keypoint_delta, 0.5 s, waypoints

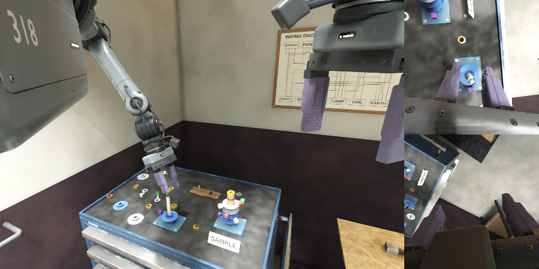R 171 88 244, 0 100 0, 31 0 -95, 94. L -115 392 613, 33 90 -28, -64 0 -77, 35. Base. Camera 542, -1 33 94, 100 3 0

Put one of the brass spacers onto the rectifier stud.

R500500500501500499501499499 L579592473500500499500500499 B500500500
